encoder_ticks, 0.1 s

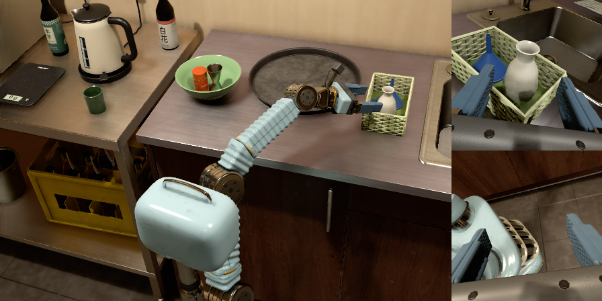R joints 13 -26 -14 113 26 89 92, 286 -290 853, 28 71 -64, 87 -47 -14, 94. L joints 40 0 20 64 11 41 149, 557 502 1072, 95 12 -30, 12 -99 0, 78. Torso joints 251. Camera -8 -706 2053, 9 74 -66, 98 -18 -7
2202,1754,1884,3334,2341,3060,3099,94,2507,2045,2280,2777,2171,2513,3746,78,251

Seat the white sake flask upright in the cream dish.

2202,1754,1884,3334,2341,3060,3099,94,2485,2087,2292,2738,2117,2498,3784,78,251
